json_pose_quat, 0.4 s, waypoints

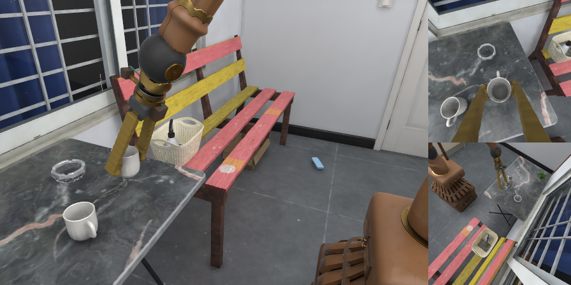R 827 225 842, 46 -6 -89, -14 -99 -1, 68. Camera 349 752 1249, 35 -82 -46, -92 -40 2
{"arm": {"position": [0.827, 0.225, 0.842], "rotation": [0.012, 0.969, -0.071, 0.236], "gripper": 0.068}}

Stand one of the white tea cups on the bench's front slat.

{"arm": {"position": [0.804, 0.072, 0.865], "rotation": [0.030, 0.963, -0.134, 0.232], "gripper": 0.059}}
